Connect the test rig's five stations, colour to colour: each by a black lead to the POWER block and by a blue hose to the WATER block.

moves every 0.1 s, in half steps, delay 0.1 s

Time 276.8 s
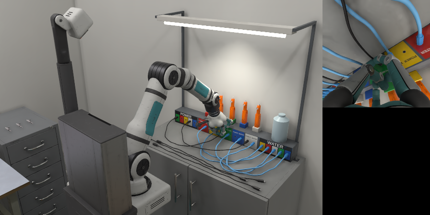C523 R570703643527592530561460568039t500528600i506494644m516522608r484522608l494494644e497594558

R498502496
hold
hold
R500502500
hold
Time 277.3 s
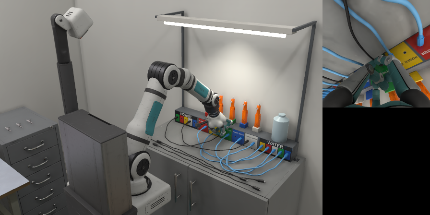C523 R569703643527591530561460568039t500528600i506497643m516522608r484522608l494497644e496593557

hold
Ri511496501l489496501
hold
Ri511496500l489496500
Ri507499502l494499502
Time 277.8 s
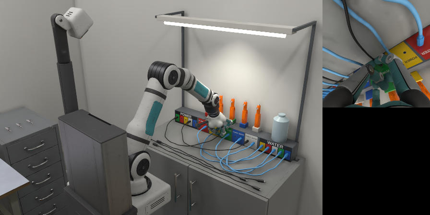C523 R569704643527591530561459568039t500528600i511495643m516522608r484522608l488495643e496594557

Ri500501502l500501502
Ri498502503l503502503
Ri496502502
Rl503502501
hold
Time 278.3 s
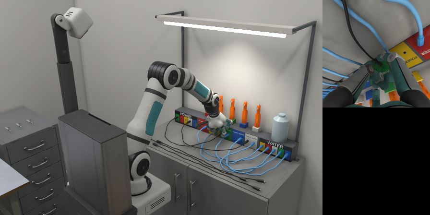C523 R569704643527591530561459568039t500528600i515495647m516522608r484522608l485494647e496594557

hold
R503508500505500497500
R506512502509500492500
R504510501
hold
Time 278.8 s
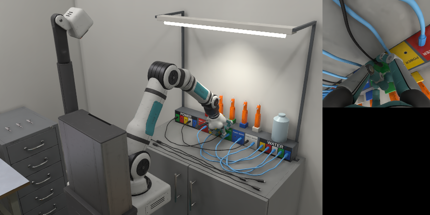C523 R570705643530590533560455566039t500528600i513495647m516522608r484522608l487495647e497593557

Ri500501500
hold
Ri500502499
R501504498
R501506498
Ri499501499
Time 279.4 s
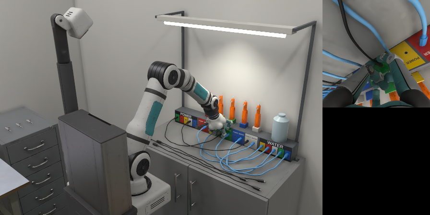C523 R570705643531589533560455566039t500528600i514496646m516522608r484522608l487495647e496593557

Ri498500500
R500504500i498499500
Ri498499501
Ri498498501
Ri487504495l512504494
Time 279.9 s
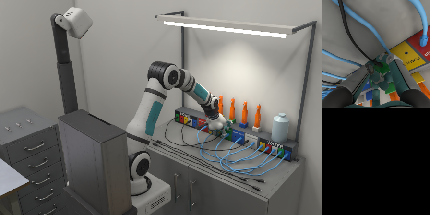C523 R570705643531589533560455566039t500528600i513495647m516522608r484522608l487495647e497594557

Ri478508485l521507485
Ri478509484l522508484
Ri479510484l521507484
Ri480510483l522505483
Ri482508483l520506482
